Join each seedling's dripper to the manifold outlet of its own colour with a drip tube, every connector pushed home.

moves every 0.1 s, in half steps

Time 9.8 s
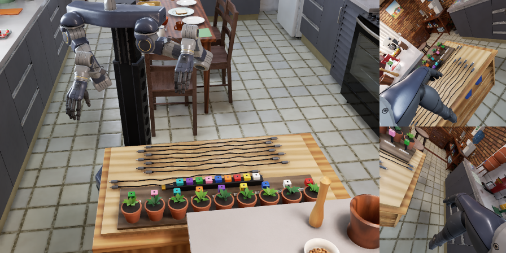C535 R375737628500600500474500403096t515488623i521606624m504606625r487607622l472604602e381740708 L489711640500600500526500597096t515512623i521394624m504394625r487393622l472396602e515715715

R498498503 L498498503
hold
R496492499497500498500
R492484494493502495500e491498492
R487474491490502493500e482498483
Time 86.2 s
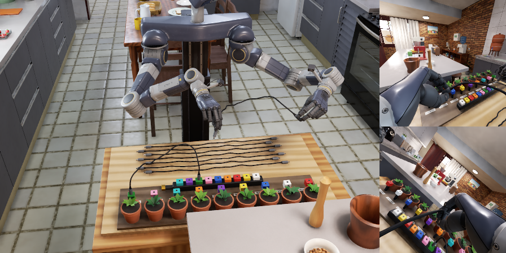C535 R524716564517586452531449420000t516538625i524550624m507555626r490541558l478541552e436722616 L607714569430568479503532595007t515465624i524443625m506443625r490457556l478458551e627723671

R493412493485506494500e510462482 L478598504521500512500e483538508
R503412492483504493500e515458481 L473600504521500512500
R510410492483504493500 L472598505520500509500
R513412495485506494500 L468596505520500509500
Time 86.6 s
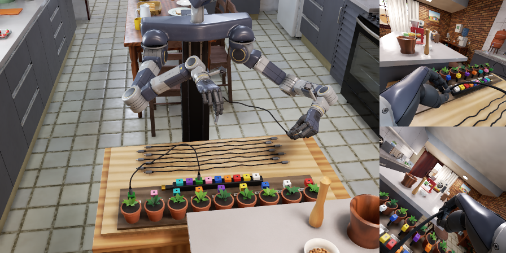C535 R526697561519579441525438426000t516538625i524550624m507555626r490541558l478541552e439713612 L601736571424564490501516599007t515465624i524443625m506443625r490457556l478458551e623732672

R518412495485504494500 L459592503518500510500
R521412495485504494500e533452484 L449588504514500507500e473536504
R525414495485504494500e536448486 L442582504511500505500e474534506
R531418497488504497500e544448489 L439580504509500504500e471536504
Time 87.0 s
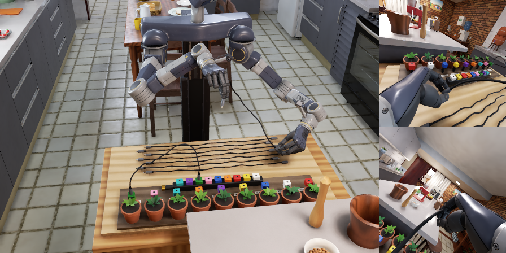C535 R531678559519571432521430432000t516538625i524550624m507555626r490541558l478541552e447703608 L590755571420560497500506600007t515465624i524443625m506443625r490457556l478458551e617740674

R538420497491502496500e550448491 L437580503508500506500e470534501
R544420496492502497500e555448494 L447574503508500506500
R546422497492502497500e552448499 L460562502508500503500
R542426499492502497500 L474546502
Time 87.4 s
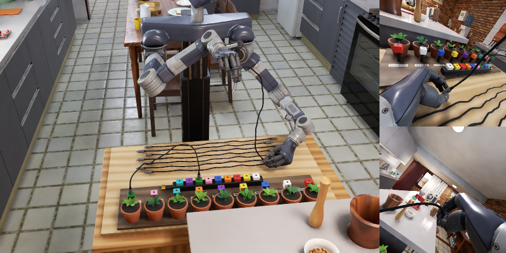C535 R541661558519567428518426436000t516538625i524550624m507555626r490541558l478541552e459691607 L580770571418558500500500600007t515465624i524443625m506443625r490457556l478458551e611747674

R534434499492502497500 L486532503
R524452500 L496520502t502483494i498509496m500507497
R514468500497500498500 L499510502500500500500t501487496i499507498m500505498
R504478501 L497502501t501496499i500502499m500502499
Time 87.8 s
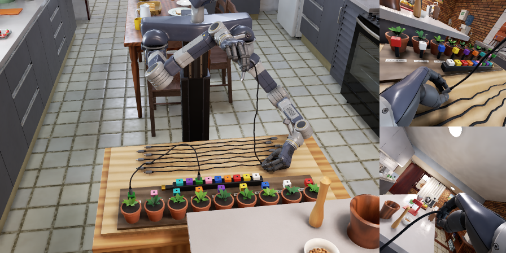C535 R547651557520565426517424438000t516538625i524550624m507555626r490541558l478541552e467683608 L579775571418557500500500600007t515465624i524442625m506442625r490457556l478458551e609749674

R499484502 Lt500501500i500499500m500499500
L499496502499500494500t500502500i500498500m500498500
L502490501498502489500t500499500i499500500m499500500
L506484502496504481500t500503500i500496500m500497500r500501502l500501501
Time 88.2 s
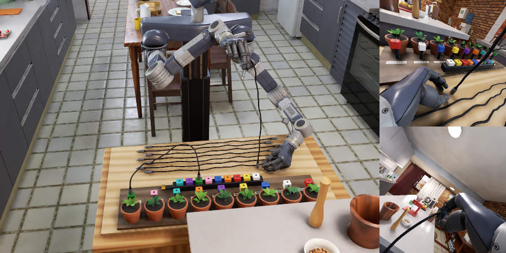C535 R547650557520564426517424438000t516538625i524550624m507555626r490541558l478541552e467682609 L580774571422562500501501600010t515466625i524441625m506441625r490457556l478458551e610748674

L506480502495506475500i500495500m500496500r500502504l500502504
L504480501494508469500t500507500i500492500m500493500r500501503l501503504
L504480501494508467500t500503500i500497500m500496500r500501506l501501505
L502484501494508467500t500504500i500497500m500496500
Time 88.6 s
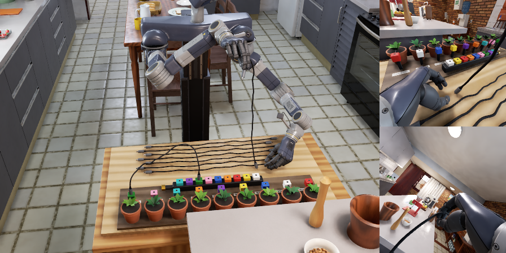C535 R547650557520564426517423438000t516538625i524550624m507555626r490541558l478541552e467683609 L582771571438578501507504600022t515472625i524434625m506435625r490459562l479461556e614744673

L497488501495506468500l500500503e522474493
L494490501495506468500r500500502
L494492501494508467500r500500502l500500502
L493492500494508467500
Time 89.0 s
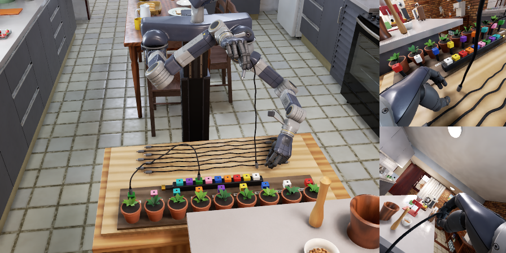C535 R547650557520564426517423438000t516538625i524550624m507555626r490541558l478541552e467683609 L582770571459591501514506599026t515474625i524433625m506433625r490459565l478461559e618739672

L492492502494508467500
L493492503495508468500
L493494503495508468500
L493494503495508468500e510476485
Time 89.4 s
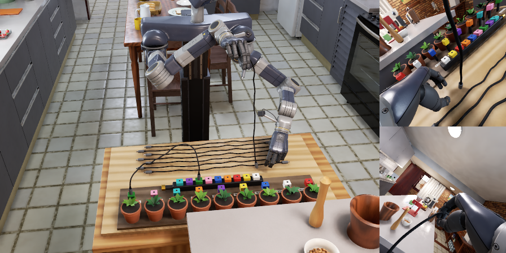C535 R547650557520564426517423438000t516538625i524550624m507555626r490541558l478541552e467683609 L582769571483599499521505598026t515474625i524433625m506433625r490459565l478460559e620735670

L492494502495506472500
L493496503495504479500
L496498502497504486500
hold
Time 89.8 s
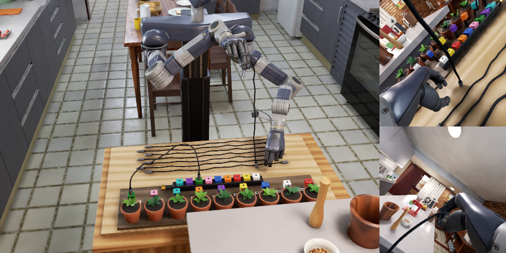C535 R547650557520564426517423438000t516538625i524550624m507555626r490541558l478541552e467683609 L582768570497600496525504597026t515474625i524433625m506433625r490459565l478460559e622732668

hold
hold
L493498503496500502500
L489496505494500505500
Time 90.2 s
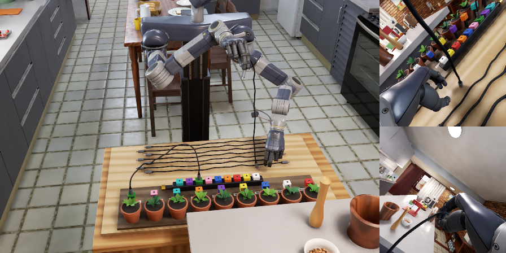C535 R547650557520564426517424438000t516538625i524550624m507555626r490541558l478541552e467683609 L581768570496600495525506597026t515474625i524433625m506433625r490459565l478460559e621732668

L483498508488502511500
L479498510484502516500
L476498510482502519500
L477498509483502518500e486530534
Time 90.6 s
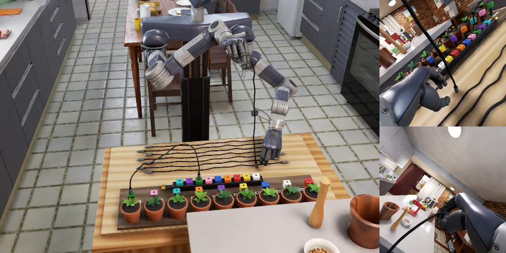C535 R547650557520564426517424438000t516538625i524550624m507555626r490541558l478541552e467683609 L577768571485598485525518595026t515474625i524433625m506433625r490459565l478460559e619739675

L481498506487502513500e490520525
L487498505490500508500
hold
hold
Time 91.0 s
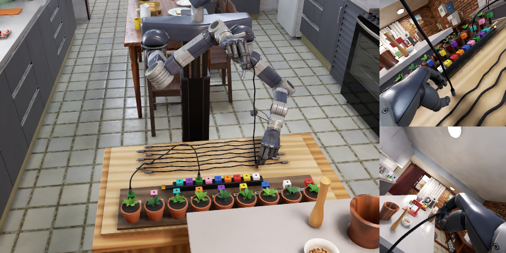C535 R547650557520564426517423438000t516538625i524550624m507555626r490541558l478541552e467683609 L575768572479595478524527593026t515474625i524433625m506433625r490459565l478460559e617743680

L497498501
hold
hold
L495500504502500501500
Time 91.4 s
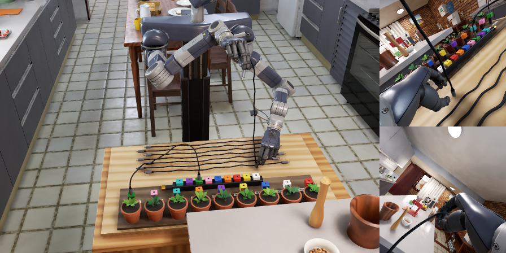C535 R547650557520564426517424438000t516538625i524550624m507555626r490541558l478541552e467683609 L575768572479595478524527593026t515474625i524433625m506433625r490459565l478460559e617742679

L491502503503500502500t500499500
L483502503505500503500
L478502504505500503500
L477502506502500504500t500495499i500502500m500502500
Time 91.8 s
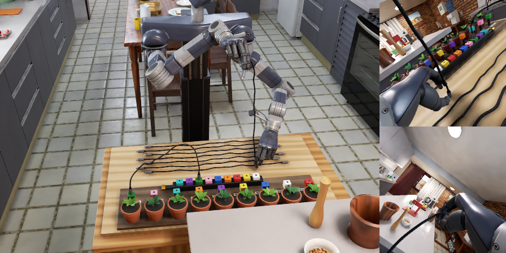C535 R547650557520564426517424438000t516538625i524550624m507555626r490541558l478541552e467683609 L571769572476595481523524594025t515473625i524433625m506433625r490459565l478460559e617743678

L479500505501500503500t500499500
L487500505502500501500t500496499
L492498504t500501500
L493498503
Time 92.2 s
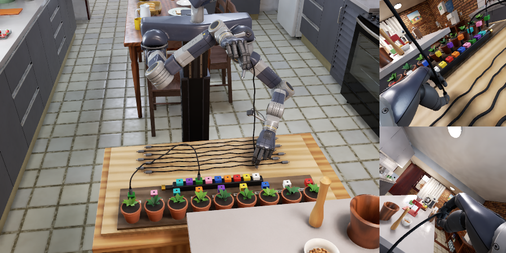C535 R547650557520564426517423438000t516538625i524550624m507555626r490541558l478541552e467683609 L569769573475595482523524594020t515470624i524435625m506435625r490459565l478460559e616744678

L496498502
hold
Lt500497500i500504500m500504500
Lt500496500i500505500
Li500505500m500505500
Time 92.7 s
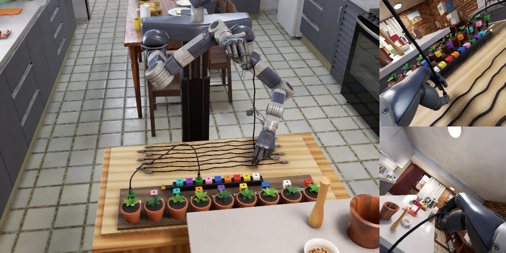C535 R547650557520564426517424438000t516538625i524550624m507555626r490541558l478541552e467683609 L569769573475595482523524594016t515469624i524438625m506438625r490459565l478460559e616744678

Lt500497500i500505500m500505500
Lt500497500i500505500m500505500
Lt500497500i500505500m500505500
Lt500496500i500505500m500505500
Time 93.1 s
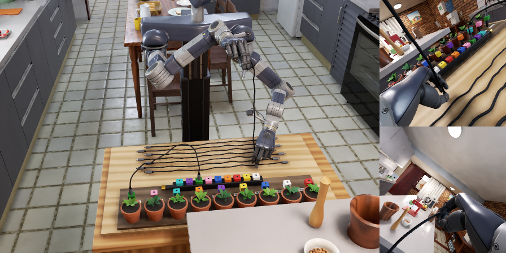C535 R547650557520564426517424438000t516538625i524550624m507555626r490541558l478541552e467683609 L569769573475595482523524594006t515465624i524444626m506444625r490459565l478460559e616744678

Lt500496500i500505500m500505500
Lt499500500m500501500
Lt500497499i499501499m500502499
Lt500491498i499504499m500505498r500500497l501500498
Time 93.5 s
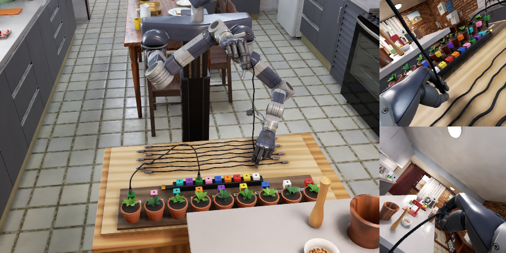C535 R547650557520564426517423438000t516538625i524550624m507555626r490541558l478541552e467683609 L569769573475595482523524594002t515464625i524449626m506445626r490459565l478460559e616744678

Li499503499
Lr500500497l501500497
Li499503499m499506498r500500497
Lt500493498l500500498
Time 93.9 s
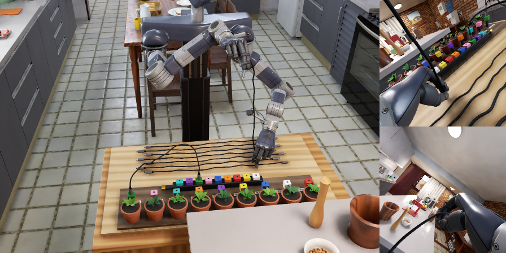C535 R547650557520564426517423438000t516538625i524550624m507555626r490541558l478541552e467683609 L569769573475595482523524594000t515462625i523449625m507446626r490459562l479460556e616744678

Lt500494498i500503499r500500497l500500498
Lt500493498r499499498l500499498
R495500504 L499498502t500492497i499504498
R483508503 L499490502i499503499r500499499l500499499
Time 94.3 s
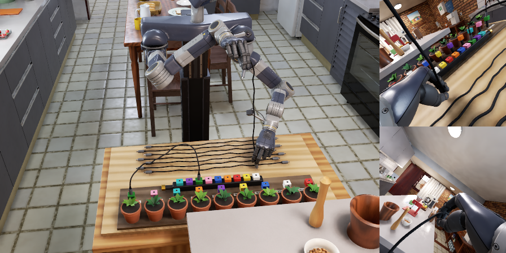C535 R547650557520564426517423438000t516538625i524550624m507555626r490541558l478541552e467683609 L569769573475595482523524594000t515463625i524450625m506446626r490459559l479460554e616743678

R467518502504500501500 L496476502t500493498r500499499
R443534502509502501500e451526493 L497452501498498499500
R422550505512502501500e434538494 L498434499498496499500
R410556504512500501500e426544498 L499424497498492499500
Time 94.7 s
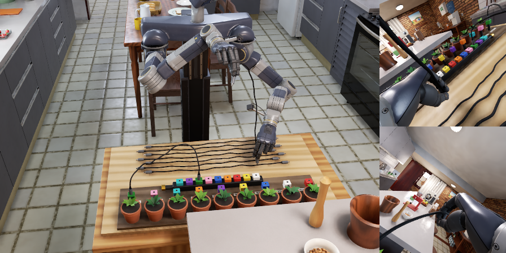C535 R536658558519568429517427434000t516538625i524550624m507554626r490541558l478541552e457688607 L569760573476595481522524595000t515463625i523451625m506447626r490458558l478459553e618740675

R408558503512500501500e420550504 L499420497497490498500
R410560504513502502500e426552510 L502418497497490498500e520460470
R410560504513502502500e429552515 L503416495497490498500e520454467
R411560502513502502500e427554523 L503418495497488498500e516454465
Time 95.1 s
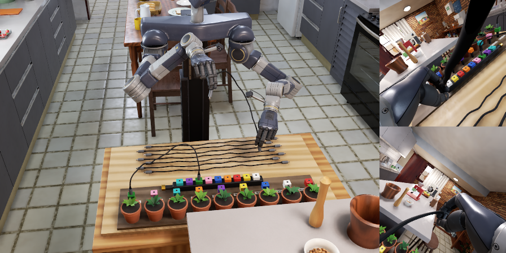C535 R519669558518574435517432428000t516538625i524550624m507554626r490541558l478541552e441699609 L570744571478595478516526595000t515463625i523451625m506447626r490458558l478459553e622732669

R411560502513502502500e430554528 L503420495497488498500
R410558504514500500500e430554535 L501418496497490498500
R410560504514500500500e433556542 L502418497497488498500
R408560503513502502500e437558547 L502418497497488498500
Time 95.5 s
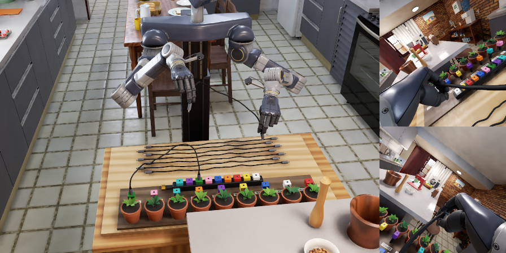C535 R497685558517581443517441421000t516539625i524550624m507554626r490541558l478541552e425712617 L571725570483595473507528596000t515463625i523451625m506447626r490458558l478459553e625721663

R411560502513502502500e445552549 L503418495498490496500
R412558501513502502500e450552553 L503420492498490496500
R415554498512500501500e456546554 L499426487497488498500
R422544483512500501500 L489444470497490498500
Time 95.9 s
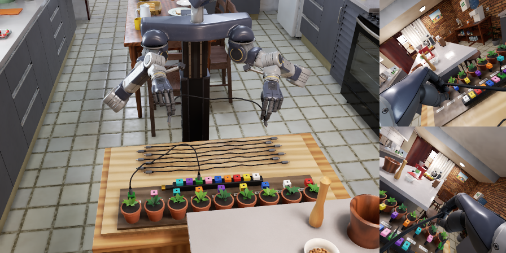C535 R478698558516586451516448416000t516539625i524550624m507554626r490541558l478541552e414723629 L572708567487595470499530595000t515463625i523451625m506447626r490458558l478459553e625709655

R429532466511502502500 L477462448497492498500
R438518446511502502500 L466484426498492499500
R444506433509500501500 L457498410498492499500
R448502431509500501500 L454504404497492498500t501492497e439474430
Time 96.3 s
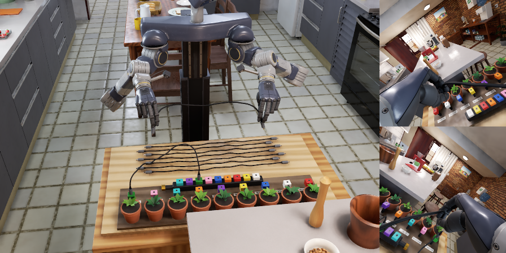C535 R464703547515589458516456412000t516539625i524550624m507554626r490541558l478541552e411723631 L565703552490594468494531595000t515463625i523451625m506447626r490458558l478459553e617702641

R447500432509502501500 L452504404497492498500t501491497m500506497e438476438
R449498433507502500500 L452502407497492498500l500500499e428476439
R449500433507502500500 L452502407497492498500r500500499e420480443
R449502433509502501500 L453504405494492498500e413480446
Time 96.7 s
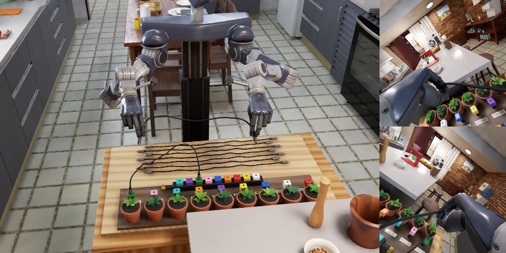C535 R452704532514592464516462409000t516539625i524550624m507554626r490541558l478541552e412716627 L554704530493594467489532594000t515463624i523451625m507447626r490458558l478459552e601696628

R450502432509500501500 L455506406494492498500e407478451
R459506436507500500500 L456506412496494499500
R474510446507502497500 L456508422496498502500
R508526467509500494500 L461518447494502508500
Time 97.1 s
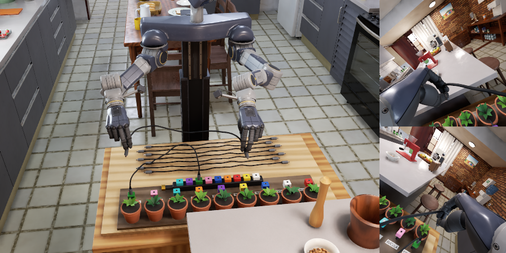C535 R443706518515594471515469406000t516539625i524550624m507554626r490541558l478541552e416708621 L544705510494593465485534593000t515463624i523451625m507447626r490458557l478459552e581691619

R545540487511498491500 L466522472490508515500
R570552500511498488500 L469528489489512519500
R579560505511498488500e529532493 L471532497490516522500
R563574507511498488500e521534497 L470534501490516522500
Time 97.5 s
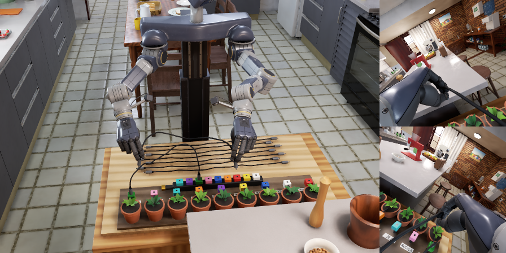C535 R456717516523595479515475404000t516539625i524550624m507554626r490541558l478541552e422712619 L536711506479589460488538592000t515463624i523451625m507447626r490458557l478459552e578698618

R540584505511498488500 L467532502490516522500
R517586504508498488500 L466532501490516522500
R503582502506500492500 L466532501490516522500
R501570503503500495500 L468532500491516520500
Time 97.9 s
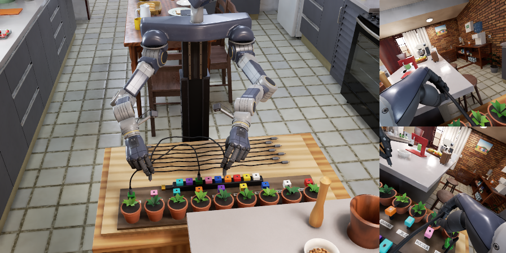C535 R461736517531594486514481403000t516539625i524550624m507554626r490541558l478541552e425721621 L527718505460581458493543590000t515463624i523451625m507447626r490458557l478459552e579707620

R502554504 L470528501492514519500
R502536504 L479520503494510515500
R501520503 L486512503496506509500
R501508503 L494504505498504506500
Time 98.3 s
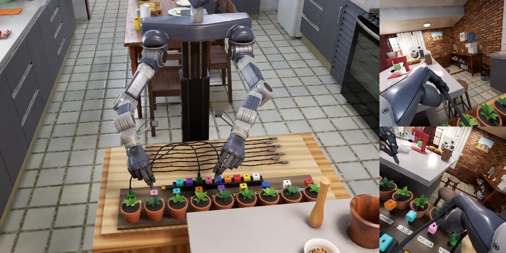C535 R461745517532594486514481403000t516539625i523550624m507554626r490541558l478541552e426726622 L522723504448574458495546588000t515463624i523451625m507447626r490458557l478459552e576713621

hold
hold
L502498504
hold
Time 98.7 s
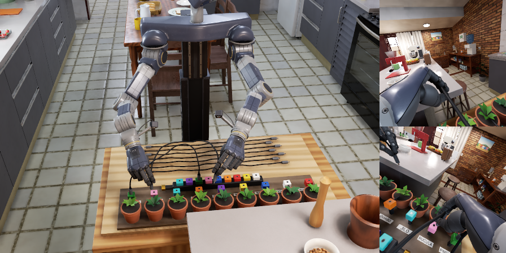C535 R461745517532594486514481403000t516539625i523550624m507554626r490541558l478541552e426726622 L522723504447574458495546588000t515463624i523451625m507447626r490458557l478459552e576714621

hold
hold
hold
L503496507
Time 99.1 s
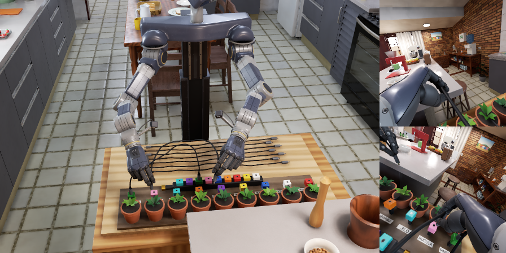C535 R461745517532594486514481403000t516539625i523550624m507554626r490541558l478541552e426726622 L521723504447574458495546588000t515463624i523451625m507447626r490458557l478459552e576714621

R504496505 L504496508
hold
hold
L501498506
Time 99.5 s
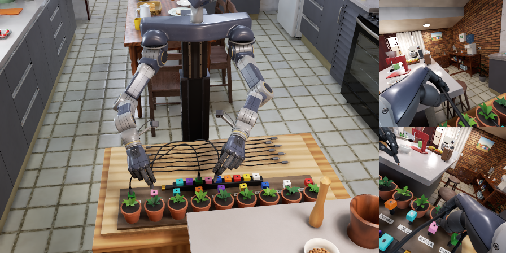C535 R462745517532594486514481403000t516539625i523550624m507554626r490541558l478541552e426726622 L522723505447574458495546588000t515463624i523451625m507447626r490458557l478459552e576714621

hold
hold
hold
R505498503
R508500503
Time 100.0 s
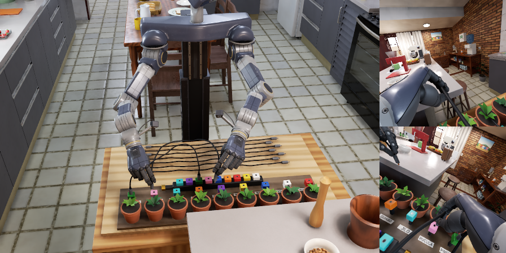C535 R462745517532594486514481403000t516539625i523550624m507554626r490541558l478541552e426726622 L522723505447574458495546588000t515463624i523451625m507447626r490458557l478459552e576714621

R511502502
R509504501
R506504502
R503504502
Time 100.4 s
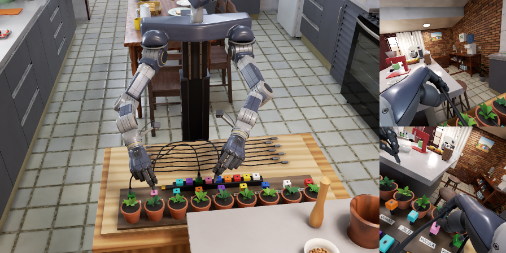C535 R463746517532594486514481403000t516539625i523550624m507554626r490541558l478541552e427726622 L522723505447574458495546588000t515463624i523451625m507447626r490458557l478459552e576714621

R502502504
R502502504
R501504503
R501508503
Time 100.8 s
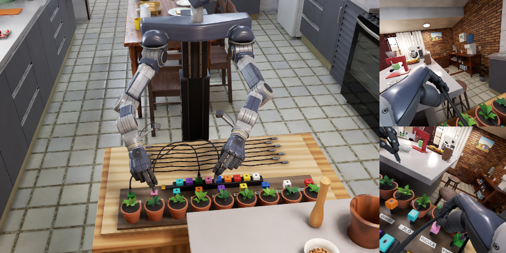C535 R463747517532594486514481403000t516539625i523550624m507554626r490541558l478541552e427727622 L522723505447574458495546588000t515463624i523451625m507447626r490458557l478459552e576714621

R502508504
R502508504
hold
R501508503501500503500
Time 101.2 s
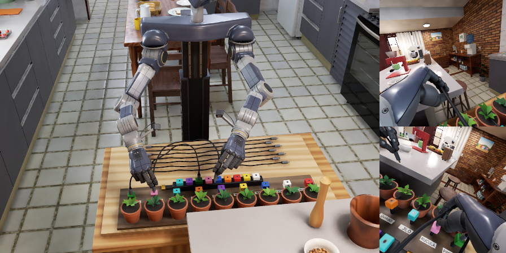C535 R463748517532594485514480403000t516539624i524550624m507555626r490541558l478541552e427728623 L522723505447574458495546588000t515463624i523451625m507447626r490458557l478459552e576714621

R503510507497500515500e496496499
R506512509493500529500
R507512512491500535500
R507514512492500533500
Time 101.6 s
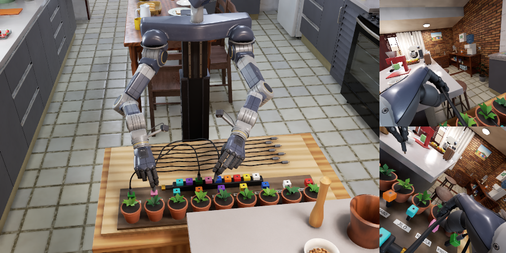C535 R464748518513597479518477404000t517540624i524550624m507556626r490541558l478541552e426727623 L522723505447574458495547588000t515463624i523451625m507447626r490458557l478459552e576714621

R504514508495500521500
hold
hold
hold
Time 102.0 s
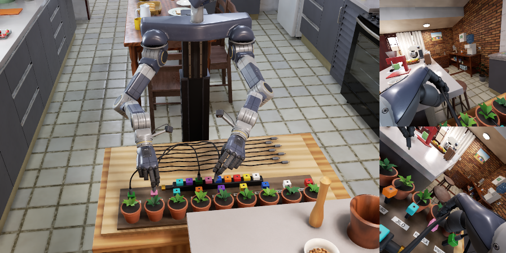C535 R464749518507597477520476405000t517540624i524550624m507556626r490541558l478541552e426728624 L522723505447574458495546588000t515463624i523451625m507447626r490458557l478459552e576714621

hold
hold
hold
hold
hold
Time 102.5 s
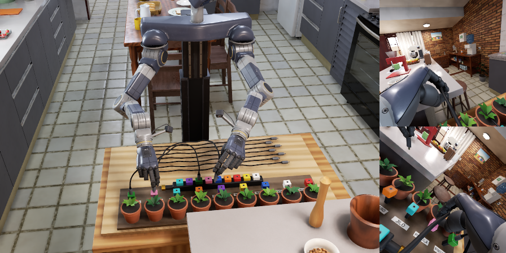C535 R464749518507597477520476405000t517540624i524550624m507556626r490541558l478541552e426728624 L522723505447574458495546588000t515463624i523451625m507447626r490458557l478459552e576714621

R496514502t499507497i499497499m499491496r499501499
R494516501t499508497
R494520501l500501499
R494526501i499497499r500501499
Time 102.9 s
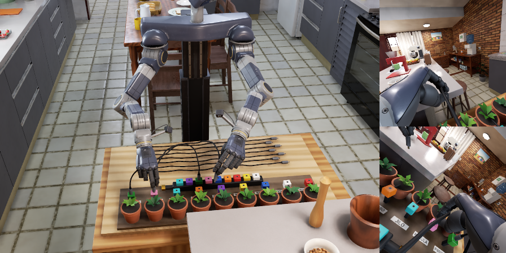C535 R464749518507597477520476405000t517540624i524550625m506556626r490542557l478541552e426728624 L522723505447574458495547588000t515463624i523451625m507447626r490458557l478459552e576714621

R496530502503502502500
R495532504
hold
R496532502
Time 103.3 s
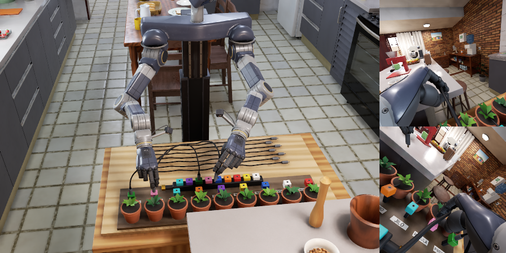C535 R464750518506597476520475405000t517541623i524550625m506556626r490543556l478542551e426728624 L522723505447574458495547588000t515463624i523451625m507447626r490458557l478459552e576714621

hold
hold
R495530504
hold
R493534503
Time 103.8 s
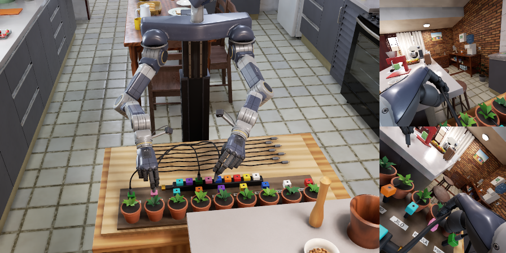C535 R464750517506597476520475405000t517541623i524551625m506556626r490543556l478542551e426728624 L522723505447574458495547588000t515463624i523451625m507447626r490458557l478459552e576714621

R493538503
R495540504
R495540504
hold
